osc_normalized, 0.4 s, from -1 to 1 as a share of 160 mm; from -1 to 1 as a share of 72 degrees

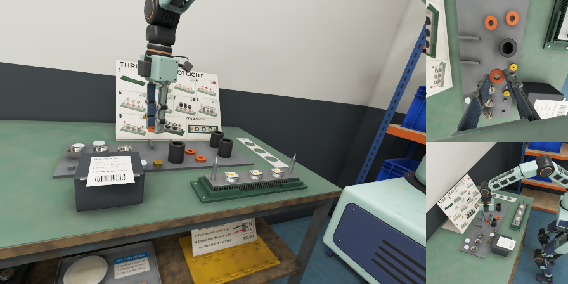R 574 277 118, 1 0 -100, -94 -33 -1, 35. Base. Camera -16 397 291, 83 -45 -33, -42 -90 15

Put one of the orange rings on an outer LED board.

[-0.339, -0.533, 0.065, 0.001, 0.001, -0.070, 0.73, 0.000, 0.000, 0.000]
